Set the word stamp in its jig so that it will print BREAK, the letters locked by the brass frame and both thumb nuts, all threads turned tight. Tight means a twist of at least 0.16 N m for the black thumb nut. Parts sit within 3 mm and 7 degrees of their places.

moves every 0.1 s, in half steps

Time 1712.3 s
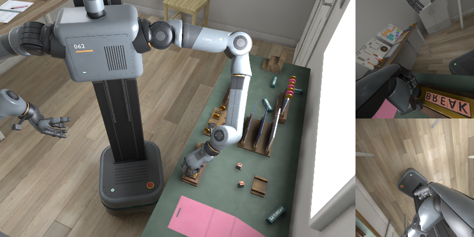C548 R391695416589540523457589513096t517487622i529606623m506607625r482607621e306652473 L519734397501600502592499540035t517479623i526427625m506428625r487460567e556634470

hold
hold
Lt500498500i500502500m500503500
L498500500500502500500t500495500i500504500m500505500
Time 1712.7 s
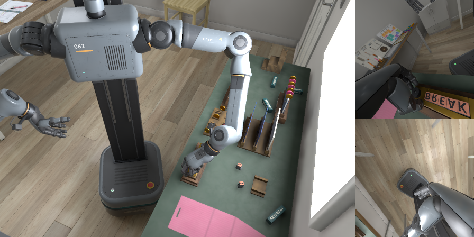C548 R391695416589540523457589513096t517487622i529606623m506607625r482607621e306652473 L519734397501600501592499539033t517478623i526428624m506429625r487460567e556635470

L498500500500504500500i500504500m500505500
L500500500500504500500t500496500i500504500m500505500
L500500500500506500500t500496500i500504500m500502500
L500500500500510500500t500496500i500504500m500500499
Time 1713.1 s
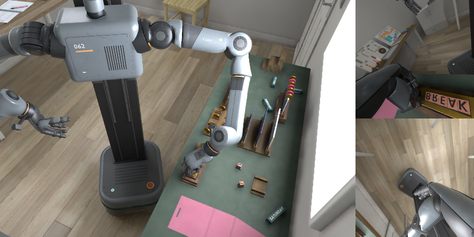C548 R391695416589540523457589513096t517487622i529606623m506607625r482607621e306652473 L519734397501600501594499535023t517473623i525433625m506433625r487460567e556635470

L502500500500520500500t500496500i500504500m500499500
L502500500500534500500t500496500i500504500
L502500500500562500500t500496500i500501500
L502502498500588500500t500497499i500502499m500503499
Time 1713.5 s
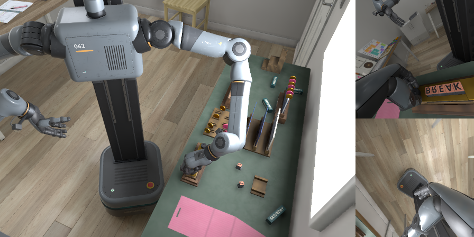C548 R391695416589540523457589513096t517487622i529606623m506607625r482607621e306652473 L519734397501600501600499499020t517470624i525435625m506431625r487460567e555638465

L501502496500598500500t501486496i499508498m500509497r500500497e480522421
L499502496500600498500t503475490i499514496m500514495
L499500496500600498500t503469487i499516495m500515494r500500497
L500500498502598498500t503470487r500500497
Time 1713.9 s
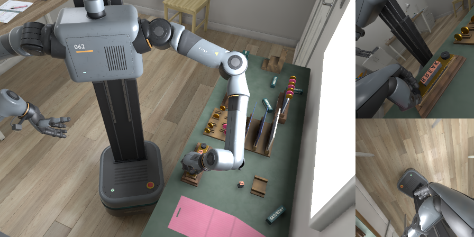C548 R391695416589540523456589513096t517487622i529606623m506607625r482607621e306652473 L520734396501600500572499430015t518468623i525438624m506434624r487460564e550642449

L498500498502580498500t503469487m500515494r500500497
L498500498502556500500r500500497
L498502498500530500500r500500497
L496502501500510500500
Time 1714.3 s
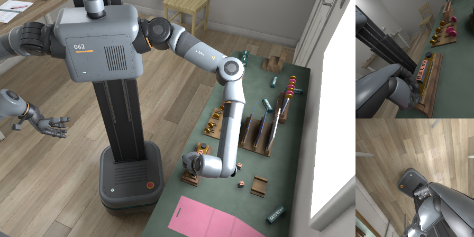C548 R391695416589540523457589513096t517487622i529606623m506607625r482607621e306652473 L521734396501600501543500410014t518467623i525439624m506434624r487460560e547643441

L496500501500502500500r500499497
hold
L496502501500502500500
L496502501500512500500r500499499
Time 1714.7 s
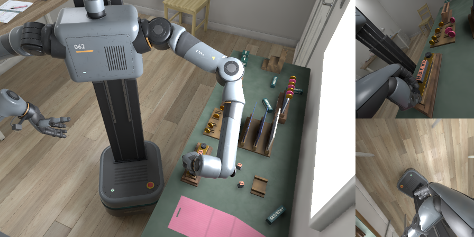C548 R391695416589540523456589513096t517487622i529606623m506607625r482607621e306652473 L521734396501600501541500409014t518467623i525439624m506434624r487459558e547643440

L496502501500522500500
L496502501500536500500
L496502501500548500500
L494502501500552500500
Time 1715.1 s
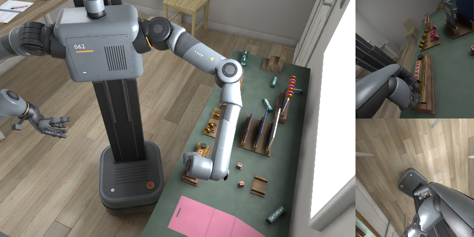C548 R391695416589540523457589513096t517487622i529606623m506607625r482607621e306652473 L521734395501600501513500401014t518467623i525439624m506434624r487458557e545643437

L494502501500552500500
L495502503500552500500t501470487r500499499
L497502503500552500500
L497502503500542500500
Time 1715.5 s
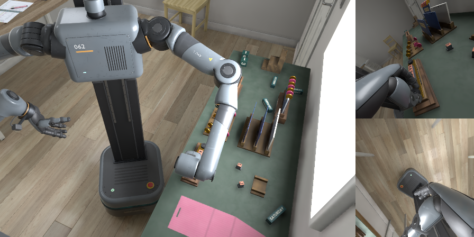C548 R391695416589540523457589514096t517487622i529606623m506607625r482607621e306652473 L520734395501600500475501403014t519467623i525438624m506435624r486457556e543641434

L497502503500530500500
L498502502500518500500
Lt497470486i499516494
L499504504
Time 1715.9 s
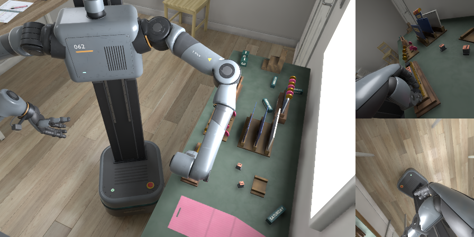C548 R391695416589540523457589514096t517487622i529606623m506607625r482607621e306652473 L520734395502600501466502406014t521467623i525437625m506436624r486457556e543640432

hold
L499504504498500500500t498477491i499512496m500510496
L499502504498488500500t499492498i500504499m500503499
L499502504498478500500t500501500i500499500m500499500
L501502504498476500500t500501500i500499500m500499500
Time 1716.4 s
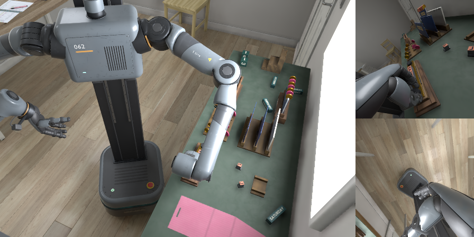C548 R391695416589540523457589513096t517487622i529606623m506607625r482607621e306652473 L520734395502600501475502403016t520469624i525437625m506434625r486457556e543641433

L501500504498480500500t500501500i500498500m500498500
L498496502498488500500t500501500i500498500m500498500
L498490502498494500500t500505500i501494500m500494500r500501502
L500484502t498509499i501492500m500493500r500501505
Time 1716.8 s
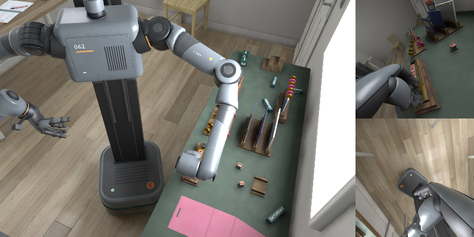C548 R391695416589540523457589513096t517487622i529606623m506607625r482607621e306652473 L520733396502600501485501401023t520472624i525434625m506431625r486457556e544641434

L500482500t497508500m500496500r500501505
L500484498t497504500r500501505
L500486500i500499500r500501505
L500492500r500501504
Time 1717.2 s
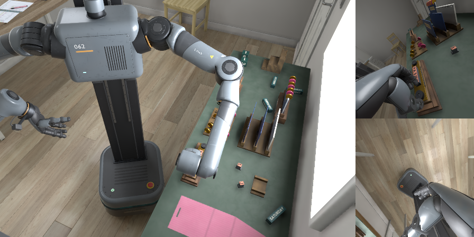C548 R391695416589540523457589513096t517487622i529606623m506607625r482607621e306652473 L520729396502600500485500401036t517479624i526427625m506427625r487459563e545639435

Lr500501503
Lr500501502
hold
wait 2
L500498500500496500500
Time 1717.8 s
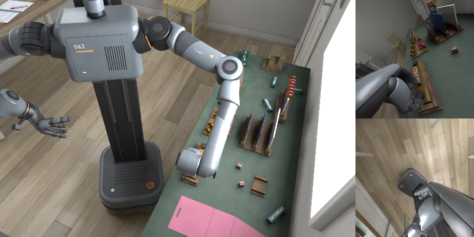C548 R391695416589540523457589513096t517487622i529606623m506607625r482607621e306652473 L520729396502600500485501401035t517479624i526427625m506427625r487460567e545639435

L500500502500478500500
L500502502500456500500
L502502502500430502500
L502500502500410502500
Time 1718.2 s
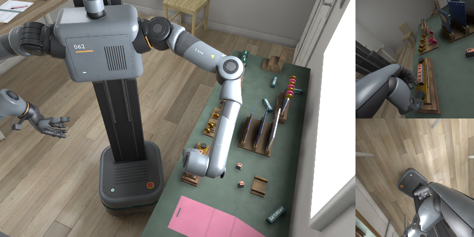C548 R391695416589540523457589513096t517487622i529606623m506607625r482607621e306652473 L520729396502600501518500402035t517479624i526427625m506427625r487460567e546640438

L501500504500402500500
L501500504500400500500
L500500502498400500500
L500500502498400500500
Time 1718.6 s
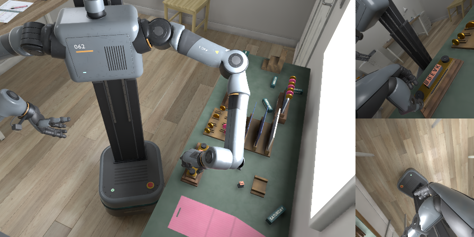C548 R391695416589540523457589513096t517487622i529606623m506607625r482607621e306652473 L520730396502600501580499441035t517479624i526427625m506427625r487460567e551640450

L499502504498400502500
L498506502498404502500e520470569
L498512502500422500500
L498516502500444500500
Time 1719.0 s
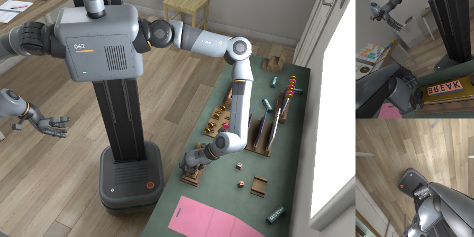C548 R391695416589540523457589513096t517487622i529606623m506607625r482607621e306652473 L519731397501600502600499506035t517479624i526427625m506427625r487460567e555636464

L498518500498470500500
L500514500498490500500
L500508500
hold
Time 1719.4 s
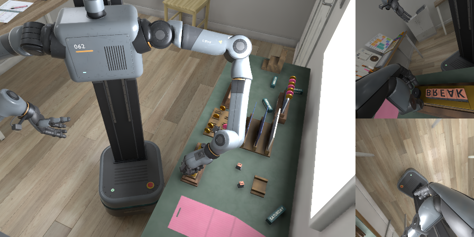C548 R391695416589540523457589513096t517487622i529606623m506607625r482607621e306652473 L519734397501600501598499520035t517479624i526427625m506427625r487460567e556636466

hold
hold
Lt500494500i499506500m500506500
L500500498
L500500498500502500500i499506500m500506500
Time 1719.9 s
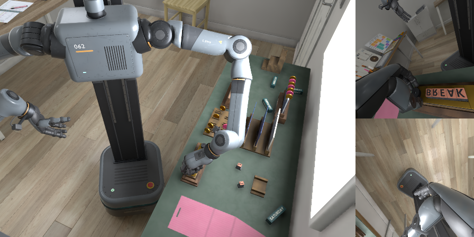C548 R391695416589540523457589513096t517487622i529606623m506607625r482607621e306652473 L519734397501600501598499519025t517474624i525432625m506432625r487460567e556636466

L500500500500504500500t500495500i499506500m500506500
L500500500500504500500i499506500m500501500
L500500500500506500500t500496500i499506500
L500500502500514500500t500495499i500504499m500505498
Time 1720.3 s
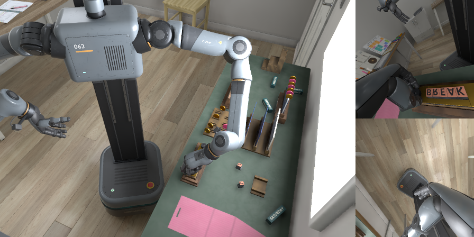C548 R391695416589540523457589513096t517487622i529606623m506607625r482607621e306652473 L519734397501600501599499514019t517471624i525437626m506434625r487460567e556636465

L502502502500524500500t501485495i499508497m500510496r500499498
L502502500500542500500t502477492i499512496m500514495r500500497
L502502498500560500500t502478492i499511496m500513495
L502502498500568500500t501477492i499512496m500514495r500500497
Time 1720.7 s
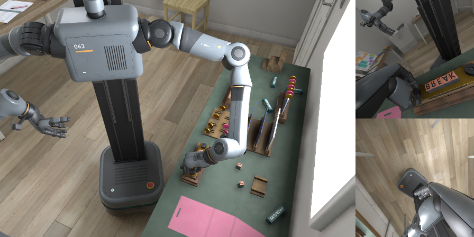C548 R391695416589540523457589513096t517487622i529606623m506607625r482607621e306652473 L519734397501600501598500478016t519469623i525437625m506436625r487460564e554640459

L500502498502566500500t501474490i499514495m500514494r500500497
L500502500502554498500t501471488i499516494m500515493r500500497
L500502500500538498500t501470487i499517494m500515493r500500497
L500502500500520500500t500470487
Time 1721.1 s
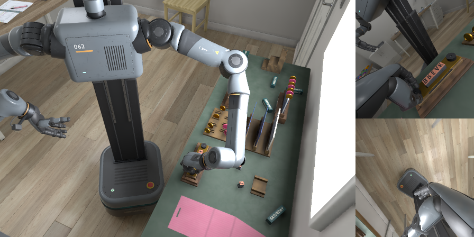C548 R391695416589540523457589513096t517487622i529606623m506607625r482607621e306652473 L520734396501600501584499446015t521468623i525438625m506437624r487460560e551642451

Lt499471487r500499497
hold
hold
L500502500500514500500t498471487m500516493r500499499
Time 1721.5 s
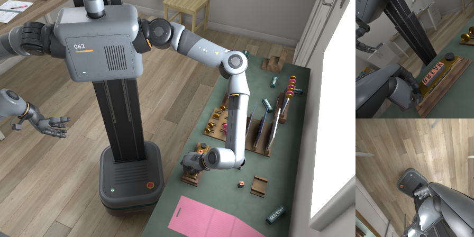C548 R391695416589540523457589513096t517487622i529606623m506607625r482607621e306652473 L520734397501600501582500443014t521468623i525438625m506436624r487459557e551643450

L500502500500530500500
L500502498500534500500
L497502497500532500500
L498502498500520500500t497472488i499514494r500499499
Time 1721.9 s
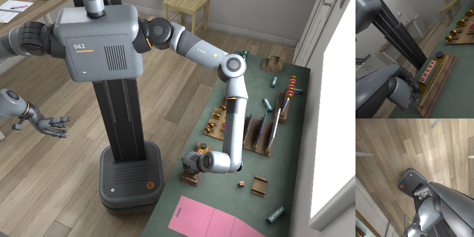C548 R391695416589540523457589513096t517487622i529606623m506607625r482607621e306652473 L520734396501600501567500426013t521467623i525440624m506436625r487458557e549643446

hold
hold
L500500498500486500500t497479492i499510496m500513495
L498498498500474500500t499493498i500503499m500504499
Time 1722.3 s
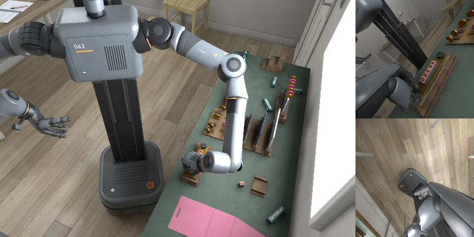C548 R391695416589540523457589513096t517487622i529606623m506607625r482607621e306652473 L520734397501600501571500430013t520468623i525440624m506436625r486457556e549643446

L498498498500474500500t500501500i500499500m500500499
L500498500500480500500t501501500i500499500m500499500
L500494498500488500500t501501500i500498500m500499500
L498490498500494500500t500501500i500498500m500499500
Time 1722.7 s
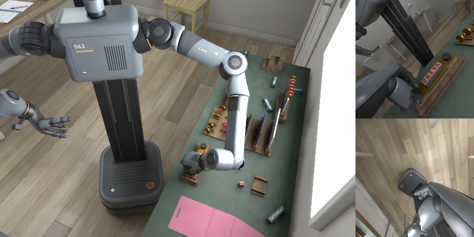C548 R391695416589540523457589513096t517487622i529606623m506607625r482607621e306652473 L520733396501600502580500439018t521470623i525437624m506433625r486457556e550643449

L500484500t499505500i501494500m500495499r500501502
L500482502t498509500i501491500m500493499r500502506
L500484502t497508500r500503506
L500486500m500498500r500502506
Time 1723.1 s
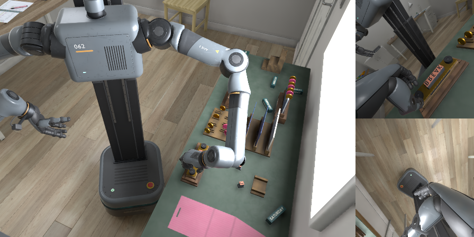C548 R391695416589540523457589513096t517487622i529606623m506607625r482607621e306652473 L520730397501600501580500440034t518478623i526429624m506427624r487460562e551641450

Lr500500505
hold
hold
L500490500t499503500i500496500m500497500r500500501
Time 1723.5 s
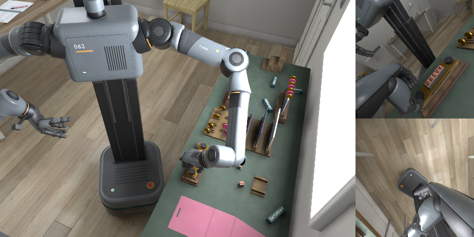C548 R391695416589540523457589513096t517487622i529606623m506607625r482607621e306652473 L520729396501600502580500440035t517479623i526428624m506427624r487459566e551640450

L500476502498500500500t499509500i501491500m500491500
L497458507493500497500t500510500i501489500m500490500
L495444513486500493500
L492438520479500490500
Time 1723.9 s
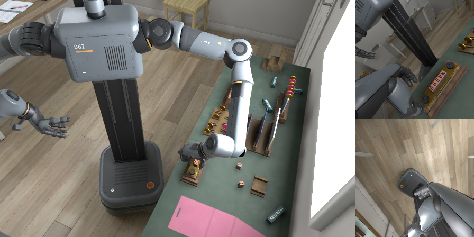C548 R391695416589540523457589514096t517487622i529606623m506607625r482607621e306652473 L519719398505600494580492440055t517489623i527417624m506417624r487460566e554634455

L491440525475500489500
L490442527473500488500m500499500
L489446525473498488500
L492460518480500492500
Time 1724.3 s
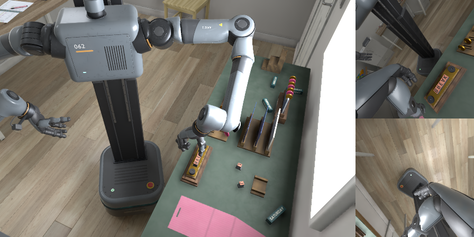C548 R391695416589540523457589513096t517487622i529606623m506607625r482607621e306652473 L517707403514595473578473444057t517490623i527416624m506416624r487460566e556619468

L496474511489500496500
L499488504495500497500
hold
hold
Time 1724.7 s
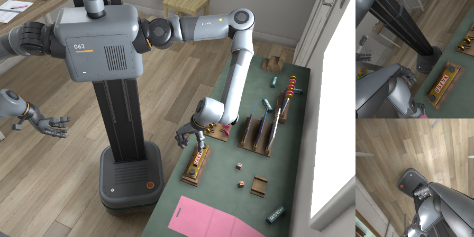C548 R391695416589540523457589513096t517487622i529606623m506607625r482607621e306652473 L517704404516594470578469445057t517490623i527416624m506416624r487460566e556615472

hold
hold
hold
hold
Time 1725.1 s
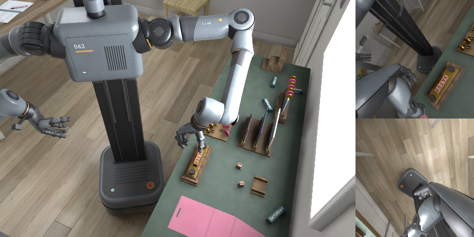C548 R391695416589540523457589513096t517487622i529606623m506607625r482607621e306652473 L517704404516594470578469445057t517490623i527416624m506416624r487460566e556615472

hold
hold
hold
hold
